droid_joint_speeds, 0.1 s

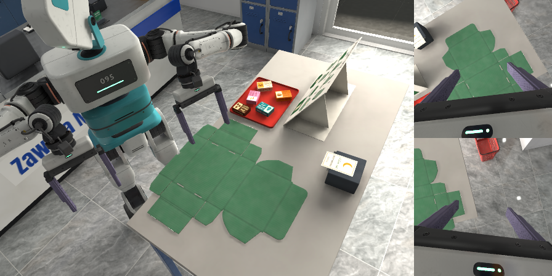R joints 98 49 -74 117 85 -99 66, 470 -201 1099, 37 0 -93, 0 -100 0, 128. L joints 98 49 -73 118 84 -100 67, 468 199 1100, 38 1 -93, 1 -100 0, 128. Torso joints 384. Base. Camera 1062 -88 1818, -60 28 -75, 53 84 -12

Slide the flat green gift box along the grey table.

[0.00, 0.00, 0.00, 0.01, 0.00, 0.00, 0.01, 0.00, 0.00, 0.03, 0.01, 0.01, 0.00, 0.00, -0.02, 0.00, 0.000, 0.208, 0.005, 0.56]
